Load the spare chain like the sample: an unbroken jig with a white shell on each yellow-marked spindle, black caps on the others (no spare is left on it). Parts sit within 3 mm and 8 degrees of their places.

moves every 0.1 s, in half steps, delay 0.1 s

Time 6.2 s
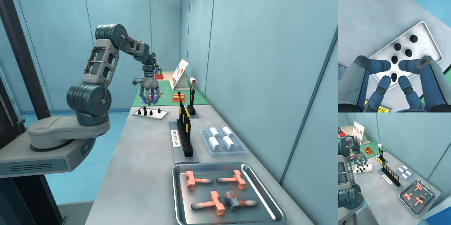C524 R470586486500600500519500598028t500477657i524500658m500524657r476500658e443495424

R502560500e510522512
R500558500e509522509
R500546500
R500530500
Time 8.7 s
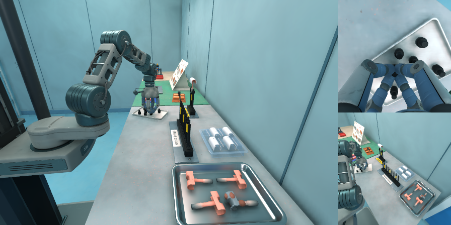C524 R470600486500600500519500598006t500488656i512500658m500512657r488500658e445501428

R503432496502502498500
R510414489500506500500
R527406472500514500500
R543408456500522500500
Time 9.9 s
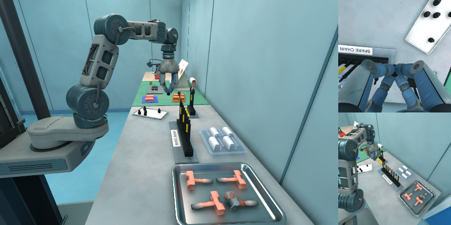C524 R501557457500600500560500580006t500488656i512500658m500512657r488500658e449490406

R571494451
R553508470
R528518488
R511522498
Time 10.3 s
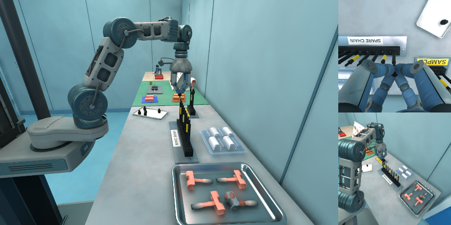C524 R514557448499600500565500576006t500488656i512500658m500512657r488500658e456493404

R500516500
hold
R500500500500502498500
R500500500
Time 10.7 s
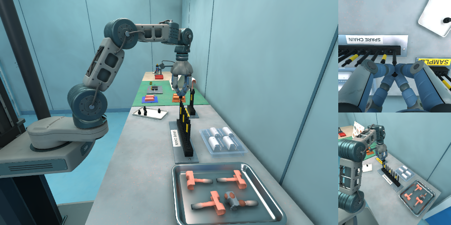C524 R515559448500600500565500576006t500488656i512500658m500512657r488500658e457494404

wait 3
R500500500
R500502500
R500504500t500509495m500482489
R500504500
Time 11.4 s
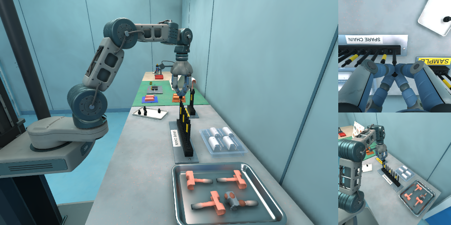C524 R515560448500600500566499576006t500488656i512500658m500512657r488500658e457494404

R500506500
R500508500
R500510500
R500510500
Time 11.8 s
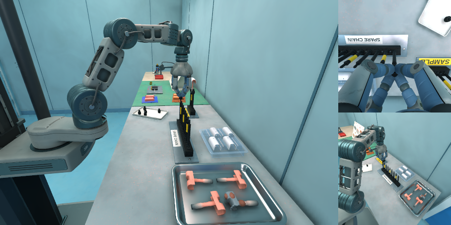C524 R515561448501600500566499576006t500487656i512500658m500512657r488500658e457494404

R500512500
R500512500
R500512500
R500510498
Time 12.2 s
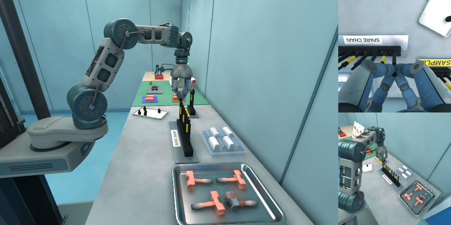C524 R515563448500600500566499576006t500487656i512500658m500512657r488500658e457494404

R500510498
R500510500
hold
hold
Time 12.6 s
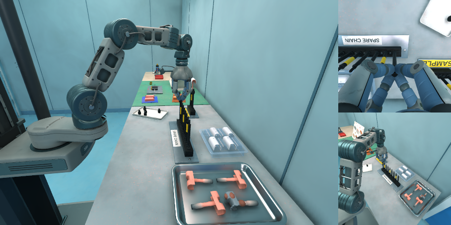C524 R515565448500600500566499576006t500487656i512500658m500512657r488500658e457494404

R500500500
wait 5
Rt500505497i489500494m500490494r511500494
Rt500501500i499500500m500499500r501500500
Rt500498500i502500500m500502500r498500500
Rt500496500i504500500m500504500r496500500
Rt500492500i510500499m500508499r490500499
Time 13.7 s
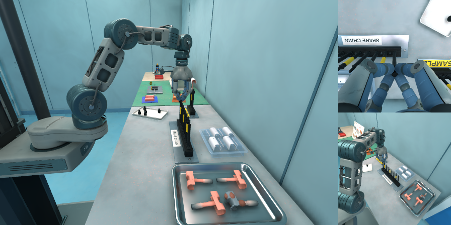C524 R515565448501600500566499576010t500486657i514500658m500514658r486500658e457494404

Rt500492500i510500499m500508499r490500499
Rt500496501i506500500m500505500r494500500
Ri501500500r499500500
hold
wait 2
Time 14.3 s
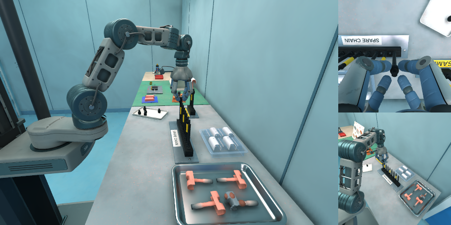C524 R515566448500600500566499576024t500478658i522500658m500522657r478500658e457494404

R500480500t500498500i501500500m500502500r499500500
R500462502
R492458511
R481468527i501500500r499500500
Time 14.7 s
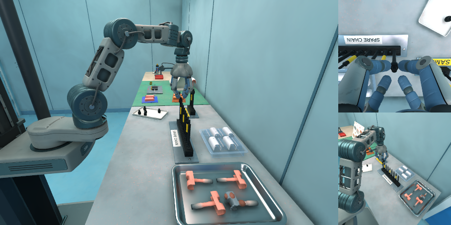C524 R515561448501600501566499575028t500477658i523500658m500523657r477500658e457494404

R463484555
R447498577
R437514591
R434524597
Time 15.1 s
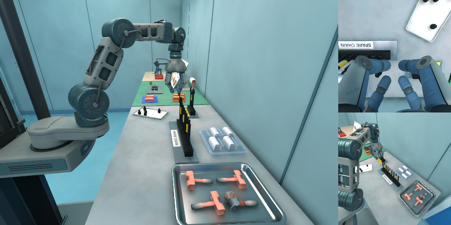C524 R506558460501600500566499576028t500476658i524500658m500524657r476500658e454493409

R432534596
R434542597
R437552591
R442560586500498502500
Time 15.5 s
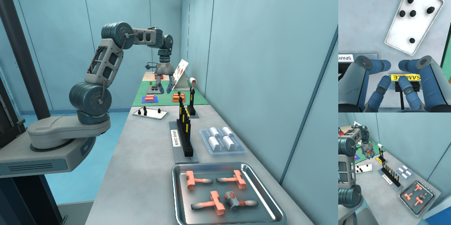C524 R492566480501600500566500575028t500476658i524500658m500524657r476500658e450494420

R452572569
R465576551
R482564525
R495546507
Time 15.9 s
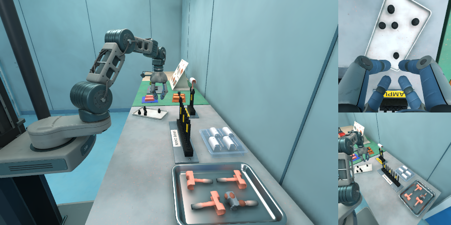C524 R483581494500600499565501576028t500476658i524500658m500524657r476500658e448499432

R500524498
hold
hold
hold
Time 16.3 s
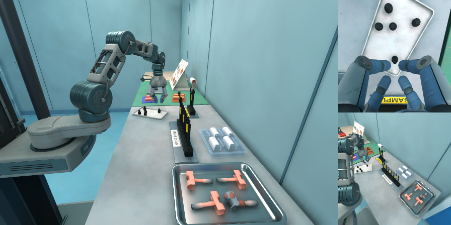C524 R482585494500600500565500576028t500476658i524500658m500524657r476500658e448501433

hold
R502518500
R502538500
R502554500e511522508
R500560500500502498500
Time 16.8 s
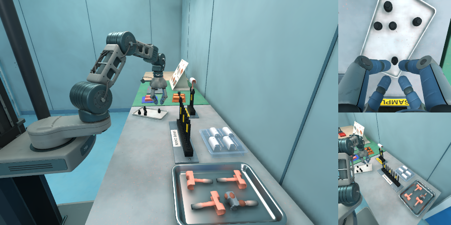C524 R483589494500600500565500576028t500476658i524500658m500524657r476500658e449502434

R500552500
R500538500
R500520500
hold
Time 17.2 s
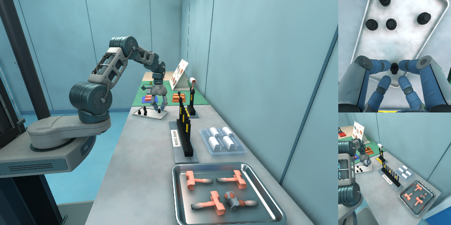C524 R483599494500600500566500575028t500476658i524500658m500524657r476500658e450506436

hold
hold
Rt500505500i495500500m500495500r505500500
hold
Rt500505500i495500500m500495500r505500500
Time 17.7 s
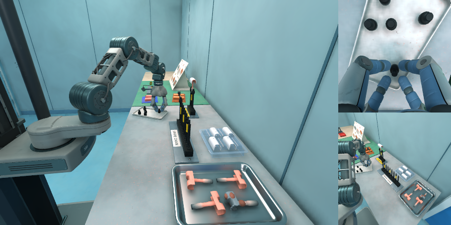C524 R483600494500600500566500575026t500477658i523500658m500523657r477500658e451506436

Rt500506500i494500500m500495500r506500500
Rt500505500i495500500m500495500r505500500
Rt500506500i494500500m500495500r506500500
Rt500506500i494500500m500495500r506500500
